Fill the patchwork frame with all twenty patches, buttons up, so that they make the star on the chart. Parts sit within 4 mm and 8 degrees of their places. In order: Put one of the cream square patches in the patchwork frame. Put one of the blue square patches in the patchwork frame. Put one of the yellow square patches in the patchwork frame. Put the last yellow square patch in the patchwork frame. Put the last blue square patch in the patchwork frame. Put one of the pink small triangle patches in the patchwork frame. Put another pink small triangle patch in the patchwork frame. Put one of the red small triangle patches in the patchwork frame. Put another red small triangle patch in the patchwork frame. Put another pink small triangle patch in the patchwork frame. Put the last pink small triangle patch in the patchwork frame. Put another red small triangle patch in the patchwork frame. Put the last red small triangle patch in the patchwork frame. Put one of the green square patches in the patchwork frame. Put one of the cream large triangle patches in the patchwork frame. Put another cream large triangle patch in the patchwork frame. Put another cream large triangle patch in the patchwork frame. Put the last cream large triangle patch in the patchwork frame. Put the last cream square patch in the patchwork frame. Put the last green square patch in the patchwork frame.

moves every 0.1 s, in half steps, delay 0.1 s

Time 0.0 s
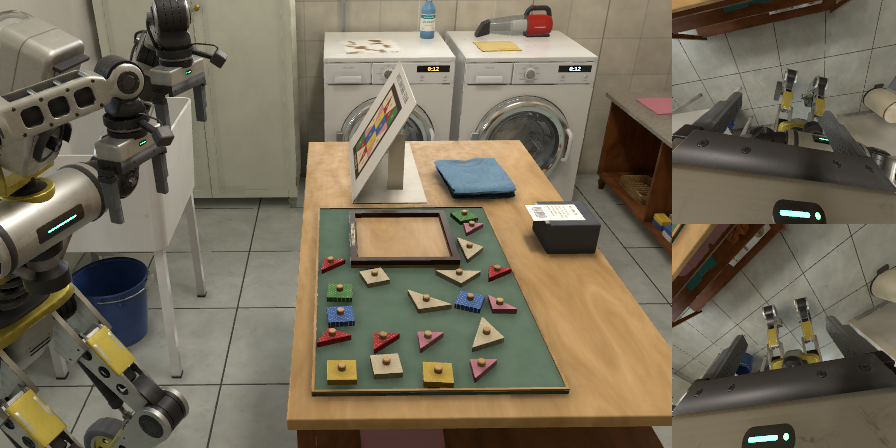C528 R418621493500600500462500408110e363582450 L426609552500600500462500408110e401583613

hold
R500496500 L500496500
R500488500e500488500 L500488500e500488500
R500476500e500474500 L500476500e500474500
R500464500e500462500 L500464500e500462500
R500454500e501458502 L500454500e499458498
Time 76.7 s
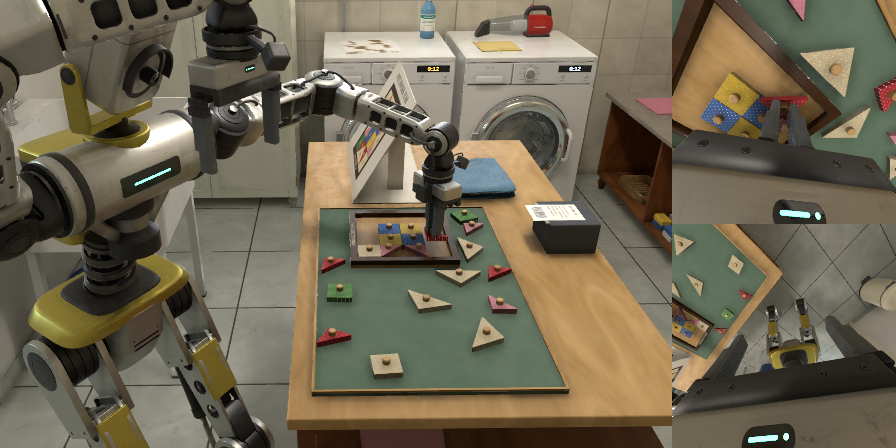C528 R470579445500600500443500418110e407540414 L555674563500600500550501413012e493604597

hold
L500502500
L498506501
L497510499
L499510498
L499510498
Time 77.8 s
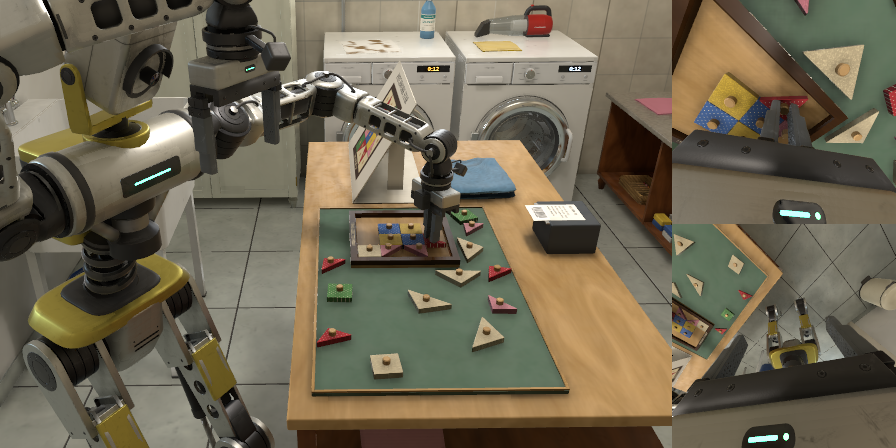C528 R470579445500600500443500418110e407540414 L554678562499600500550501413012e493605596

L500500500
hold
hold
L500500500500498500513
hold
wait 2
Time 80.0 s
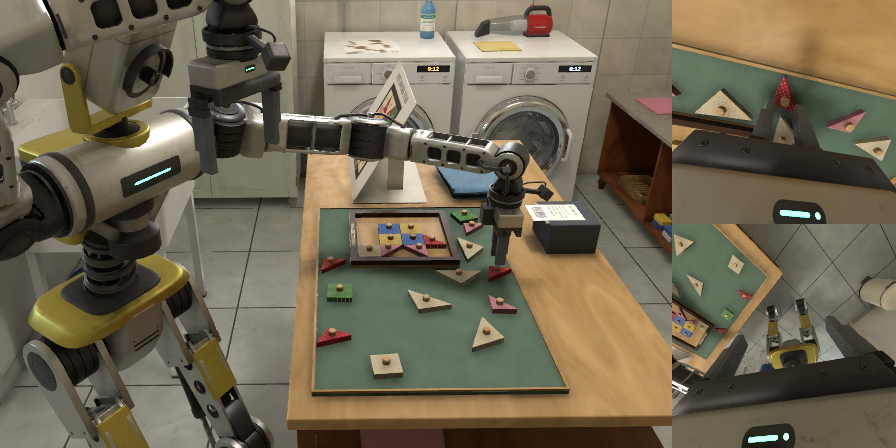C528 R470579445500600500443500418110e407540414 L584675534500600500500500400025e517617560

hold
hold
hold
L500516500
L501532497
L501528497
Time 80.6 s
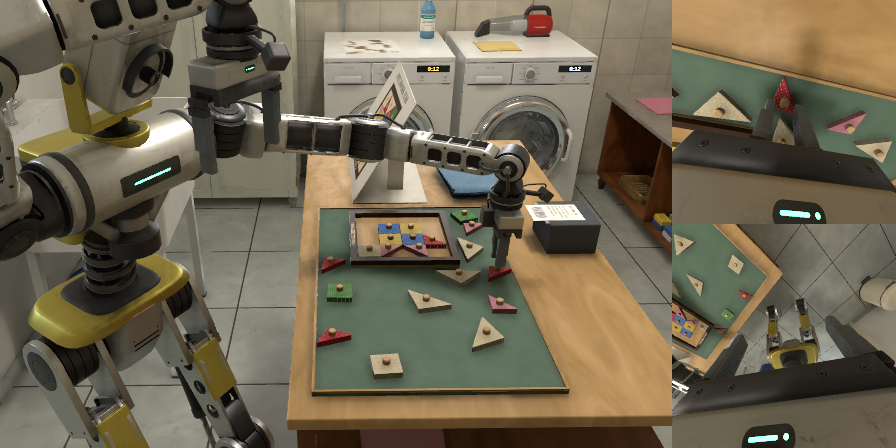C528 R470579445500600500443500418110e407540414 L584676534500600500500500400025e517618559

L500514500
L500504500
hold
L500500500500500500475
L500500500
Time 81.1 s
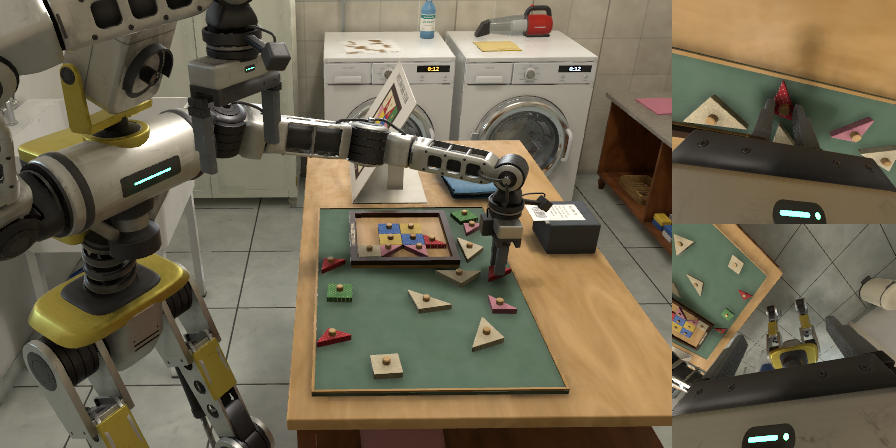C528 R470579445500600500443500418110e407540414 L584680534500600500500500400025e517619558

hold
hold
L500498500
L500486500
L499470503
L490452515500498500500
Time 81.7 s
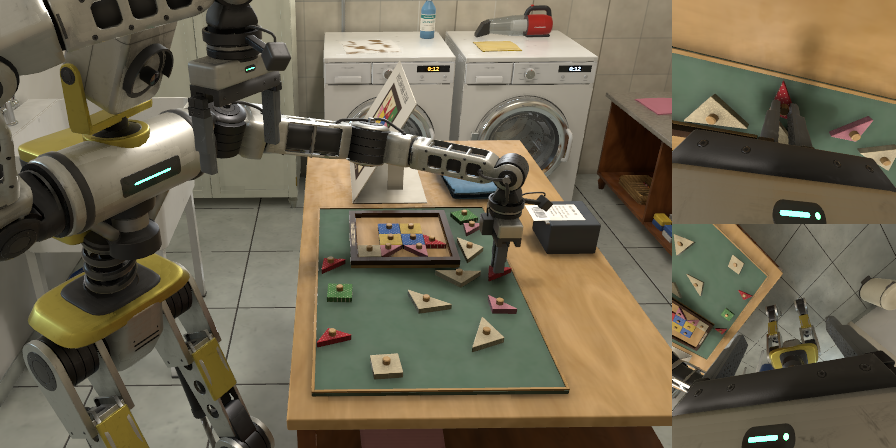C528 R470579445500600500443500418110e407540414 L584679534500600500500500400013e517619558

L477442533500496500500
L462454555500492500500
L450476571500490500500
L445492581498488501500
L444498584499488503500
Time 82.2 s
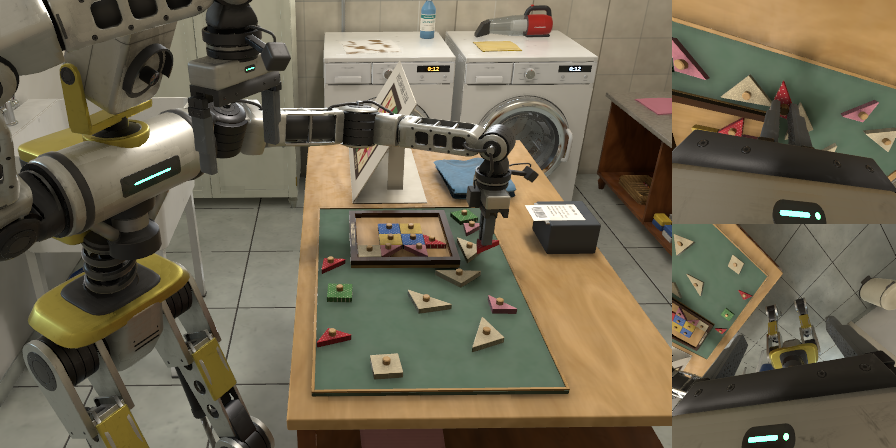C528 R470579445500600500443500418110e407540414 L577668545501600501505501400013e511614574

L442500585499488503500
L441500583500488500500
L443500582500490500500
L447504578501490502500
L455510567501490502500
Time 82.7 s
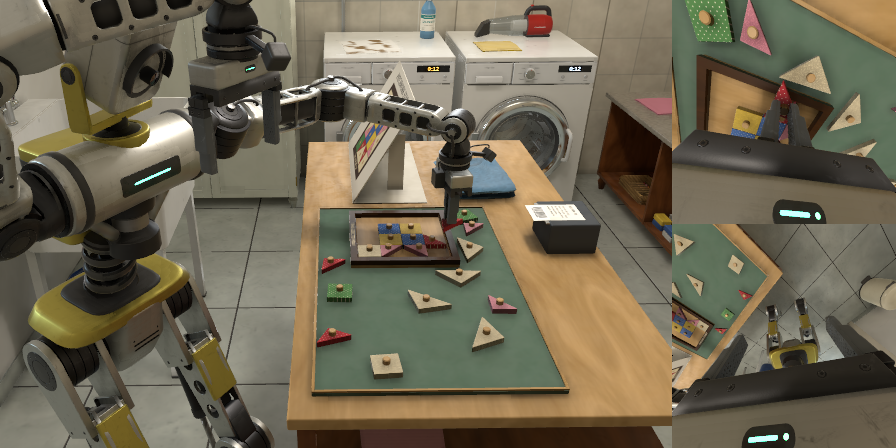C528 R470579445500600500443500418110e407540414 L562668567500600500516500401013e496606594

L465514552500492500500
L479520532
L490522515
L497518504
L498512501
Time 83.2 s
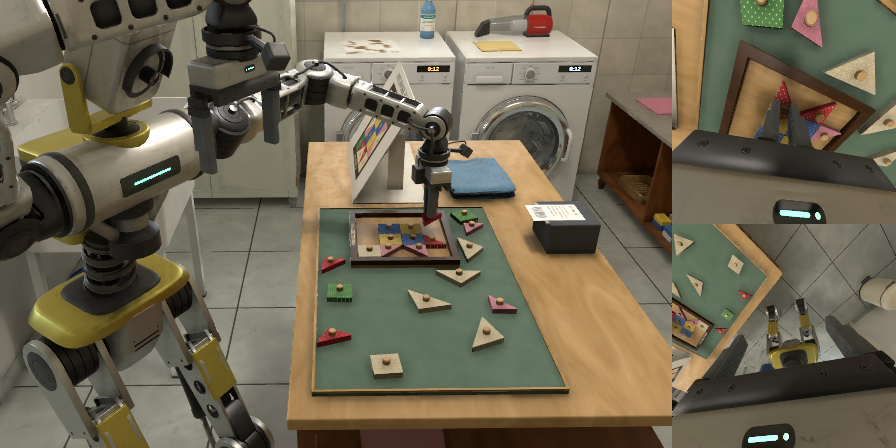C528 R470579445500600500443500418110e407540414 L555672579500600501521501402013e488599600

L500508500
hold
L500502500
hold
hold
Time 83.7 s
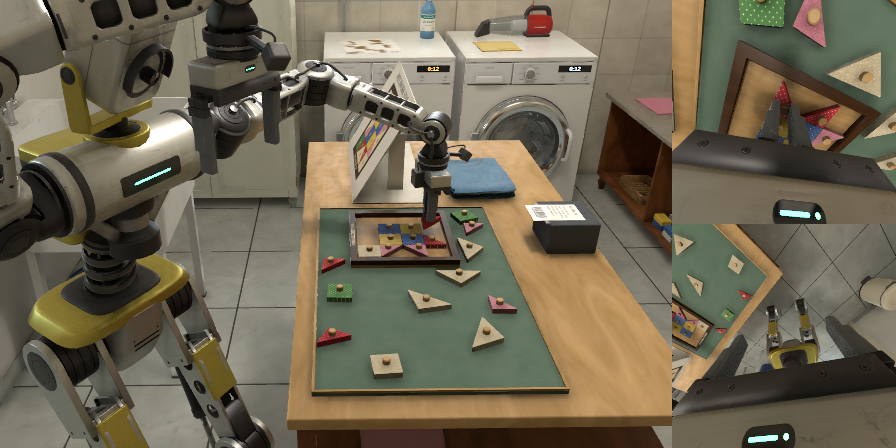C528 R470579445500600500443500418110e407540414 L554674579500600501521501402013e488600600

hold
L502502499
L502506499500498500500
L501508497
L499510498
L498512501
L498512501
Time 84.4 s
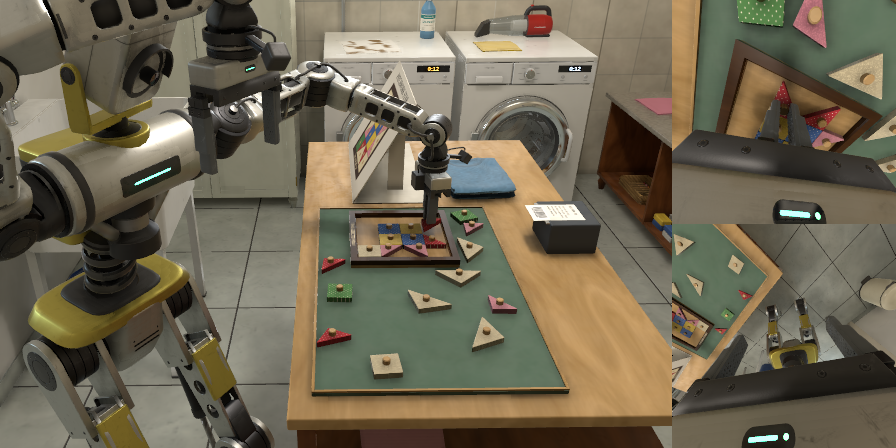C528 R470579445500600500443500418110e407540414 L555675579500600501522501402013e489600600

L499510498
L499510498
L498508501
hold
hold
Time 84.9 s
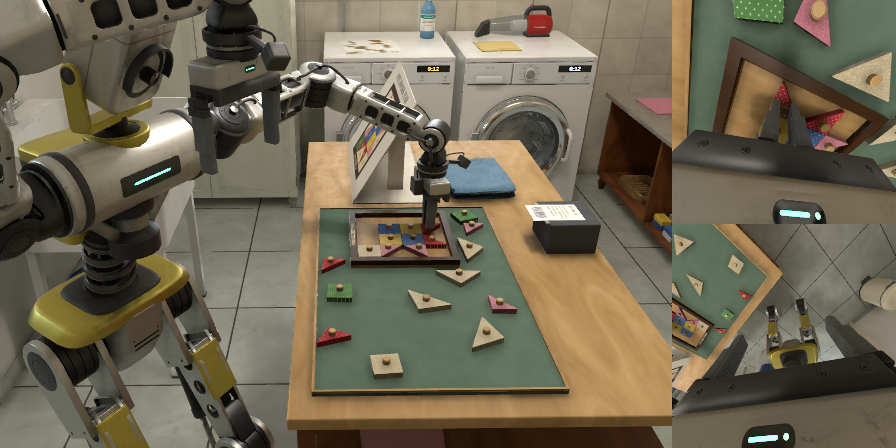C528 R470579445500600500443500418110e407540414 L554678579500600501522501402013e489601600

hold
hold
L500500500500500500513
hold
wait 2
L502492499
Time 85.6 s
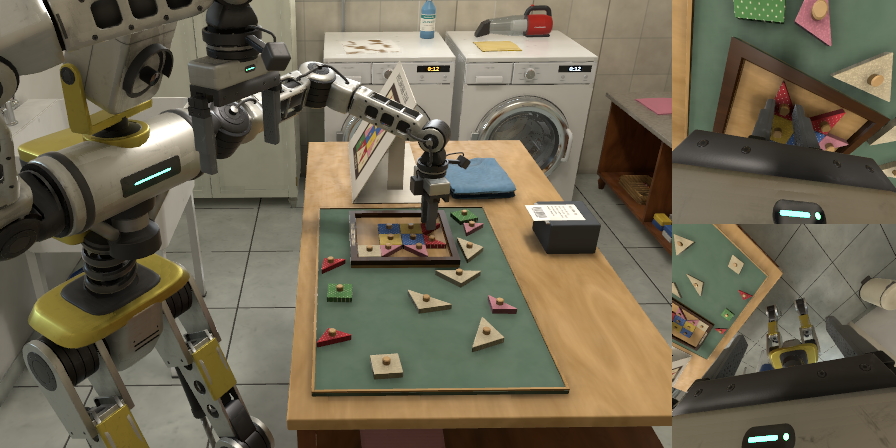C528 R470579445500600500443500418110e407540414 L554678579500600501522501402026e489600600

L503476496
L508464477
L520464445
L529474417
L535488403
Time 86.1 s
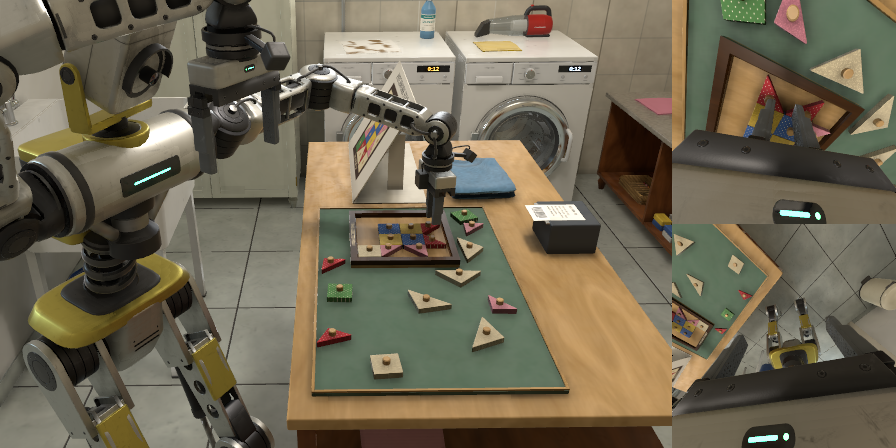C528 R470579445500600500443500418110e407540414 L557671571500600501522501402026e490602599

L536498397500502500500
L535502395
L535500395e555534435
L537500394e555530426
L537500394e550524422
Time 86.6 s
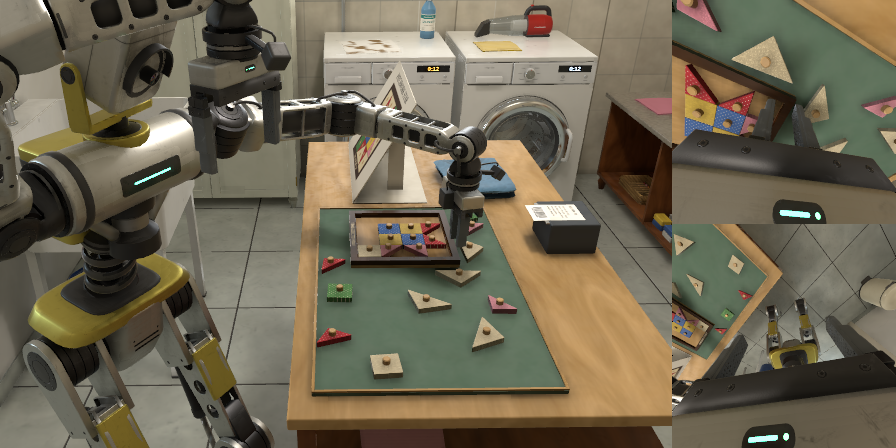C528 R470579445500600500443500418110e407540414 L566670544500600501521501402026e504613585

L535502395
L535500395500502500500
L535502395
L533504404
L529508417
